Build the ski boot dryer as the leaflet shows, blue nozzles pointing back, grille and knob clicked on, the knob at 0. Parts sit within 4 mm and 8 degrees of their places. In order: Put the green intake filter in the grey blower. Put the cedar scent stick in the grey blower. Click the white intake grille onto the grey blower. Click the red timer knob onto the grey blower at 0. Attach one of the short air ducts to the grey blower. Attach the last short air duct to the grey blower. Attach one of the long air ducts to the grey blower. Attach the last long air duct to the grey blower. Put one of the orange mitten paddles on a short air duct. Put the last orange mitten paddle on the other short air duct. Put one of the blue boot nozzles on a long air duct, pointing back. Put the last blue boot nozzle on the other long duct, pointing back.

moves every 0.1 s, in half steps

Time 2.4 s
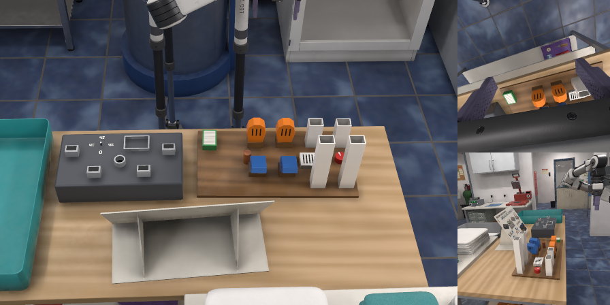C549 R541805653500600500600500496110e464771612

hold
B505502504
B517506515
B532512528
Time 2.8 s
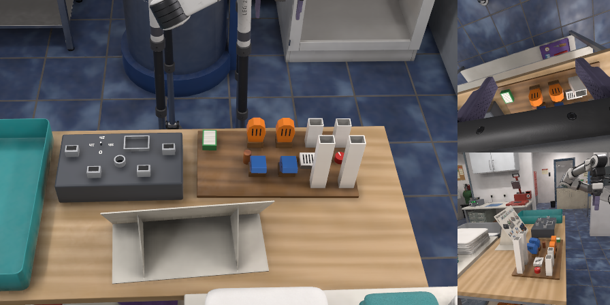C549 R545805651500600500600500499110e467771609

B542515536
B542515536
B532511527
B515506513
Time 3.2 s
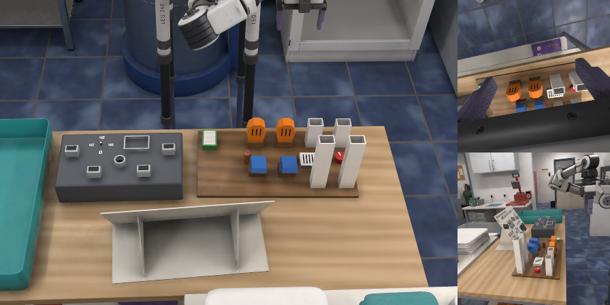C549 R560806640500600500600500508110e486771593

hold
hold
hold
hold
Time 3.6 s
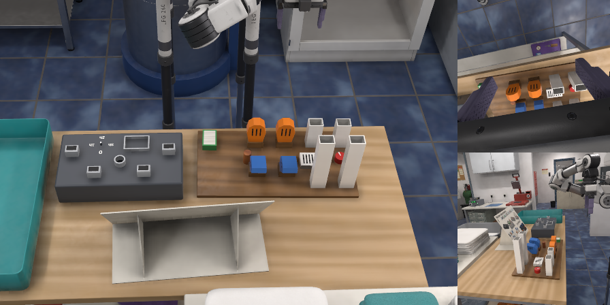C549 R559805641500600500600500508110e487771592

hold
hold
hold
hold
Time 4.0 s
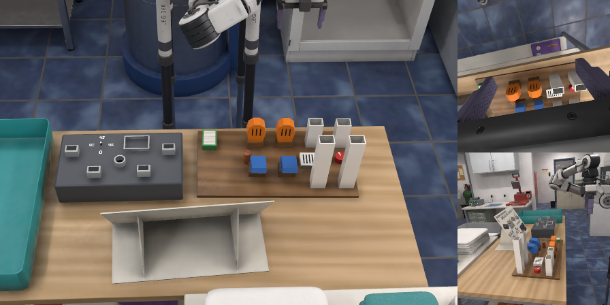C549 R559805641500600500600500508110e487771592

R489512483500500500460
R475526466500500500460
R459540446500502500460e418518504
R448550434e401522511
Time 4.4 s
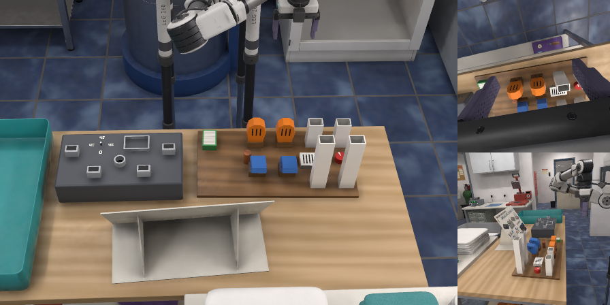C549 R554811633500600500600500507094e479774592

R438556429500502500464e389522521
R434560426e388530527
R429560427e393540531
R427562431498502501500e401550532
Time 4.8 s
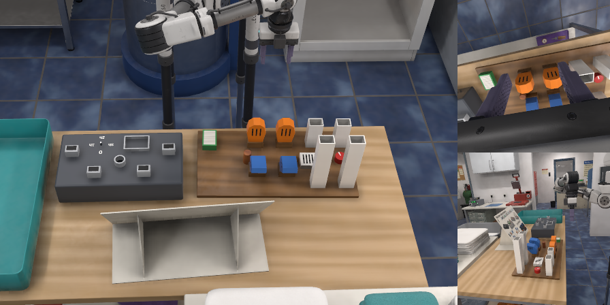C549 R540823619500600501600500507066e456781596

R425562435e401528547
R422562437e402524556
R418560439500502500500e412538556
R418562442e419558554
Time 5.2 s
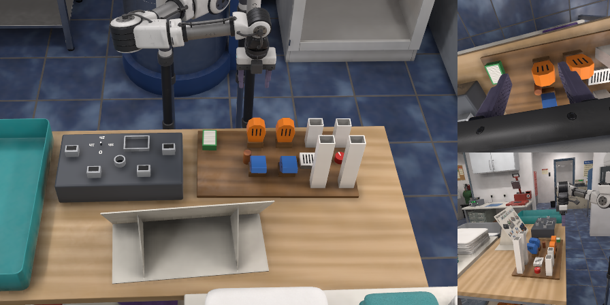C549 R524836606500600501600500505066e437789606

R417562445e422554559
R413562450498502501500
R411562454
R413566457498502501500
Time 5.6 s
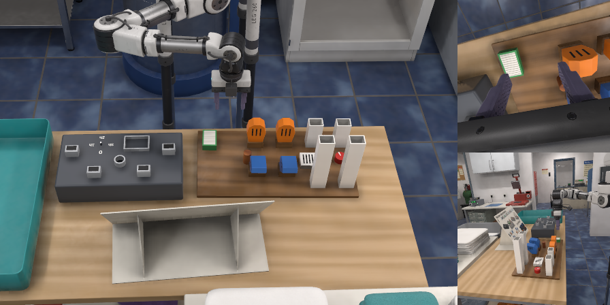C549 R507849595500600501600500504066e422800619

R421572464
R432576471
R453572481e478534539
R473564489498502501500e488522522
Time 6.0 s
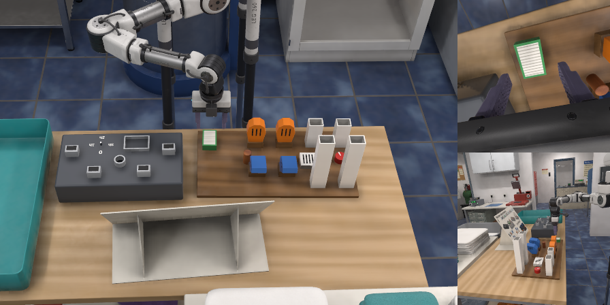C549 R495864590500600500600500504066e414809630

R491550497
R497536499
R500518500500500500500
hold
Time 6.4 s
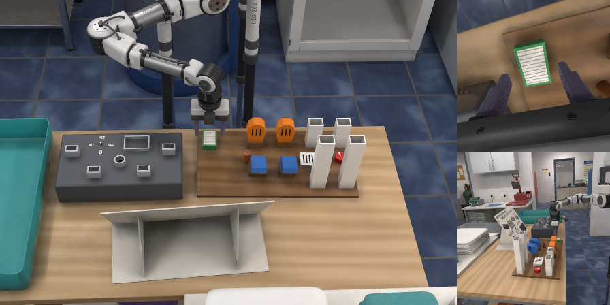C549 R494870589500600500600500503066e414812632

R500502500
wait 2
R501508502
R502520503
R502528503
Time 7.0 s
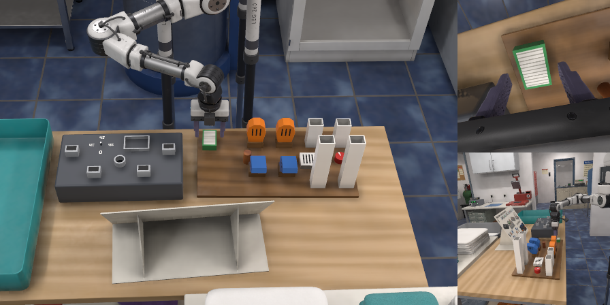C549 R494872590500600500600500503066e414813632

R500530500
R500526500
R500518500
R500510500
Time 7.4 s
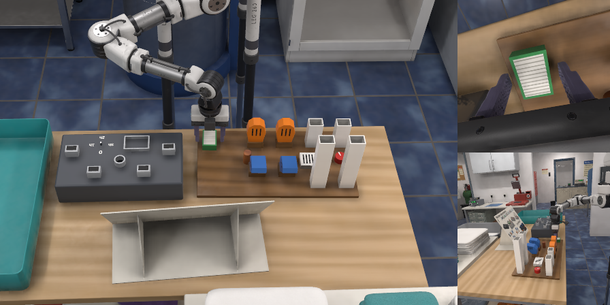C549 R494877590500600500600500503066e414816632

hold
hold
R500498500500502500460
R500498500500502500460
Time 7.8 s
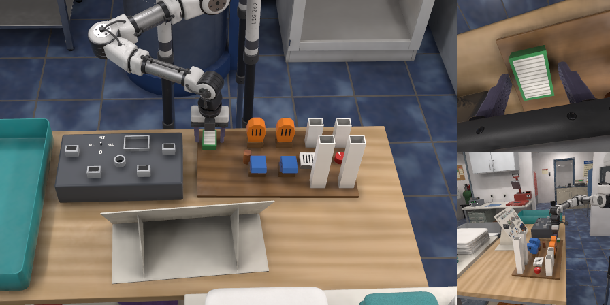C549 R494878590500600500600500502066e414816632

R500500500500500500460
hold
R500500500500500500460
R500500500500500500460
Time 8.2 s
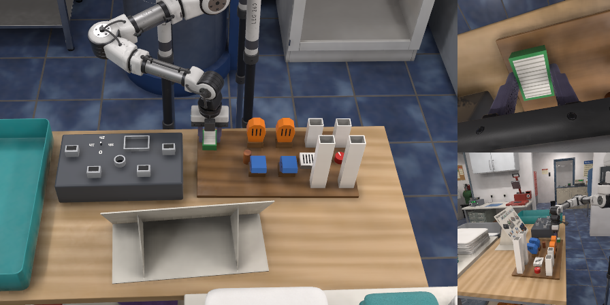C549 R494878590500600500600500502043e414816632

R500500500500500500490
R500500500500500500490
R500500500500500500490
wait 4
R498478501
R497454499500498500500
R487434494500490500500
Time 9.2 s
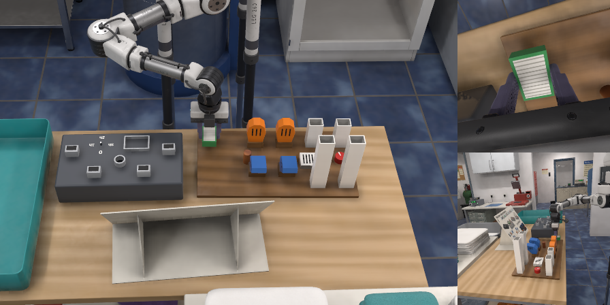C549 R494872590500600500600500504043e414814632

R474426491500478500500e489452512
R452420482500460500500
R436422476500446500500
R426434472500438500500
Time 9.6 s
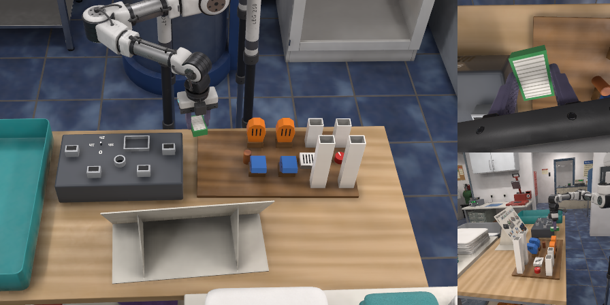C549 R483856586500600500594500533043e410805637

R423448472501434502500
R422462470501434502500
R422470470501434502500
R423480472500434500500e490496528
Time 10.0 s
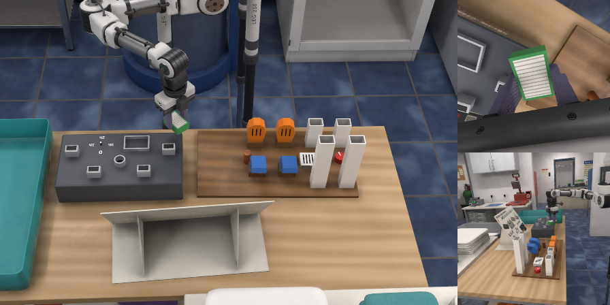C549 R468848580500600500570500572043e407803645

R425490471500434500500e491498526
R424496469498434501500e493500522
R422500470498434501500e495502518
R423500472498434501500
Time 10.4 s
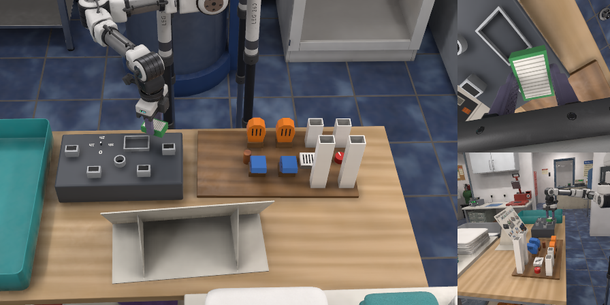C549 R453847574501600500530500595043e406803649

R427502474501436502500
R442506478501448502500
R460510483500464500500
R477514491498480501500
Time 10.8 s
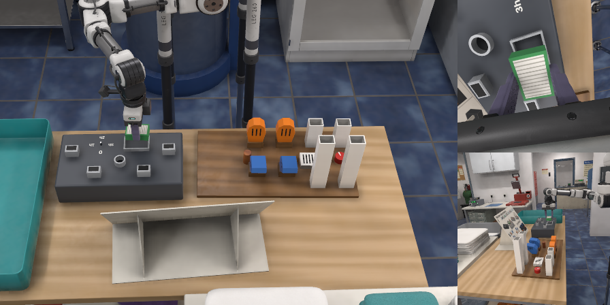C549 R442849569500600501498500600043e405805651

R485514496498488501500
R493516497500492500500
R496518498
R499512498500498500500
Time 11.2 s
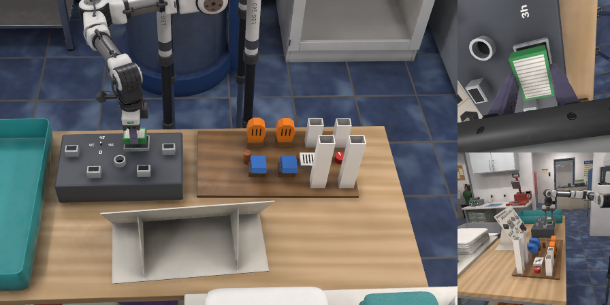C549 R440852569500600500493500600043e405807651

R497504499
hold
R500500500
hold
R501502502
R501506502
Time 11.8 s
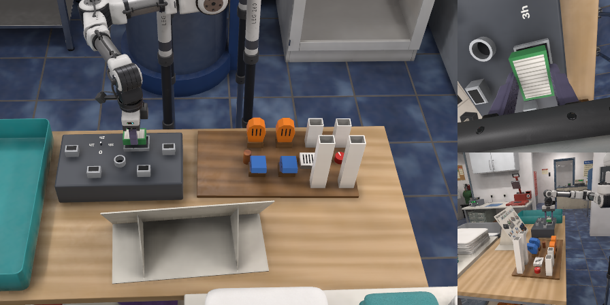C549 R440852569500600500493500600043e405807651

R502510503
R502510503
R502510503
R502510503e499502503
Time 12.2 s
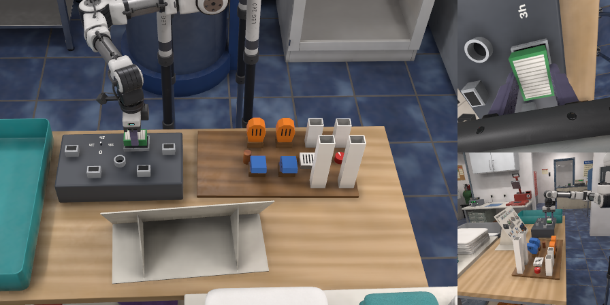C549 R441854569500600500493500600043e405808652

R501512502e499500503
R500510500e500500500
R500510500e499506503
R500510500e499506503
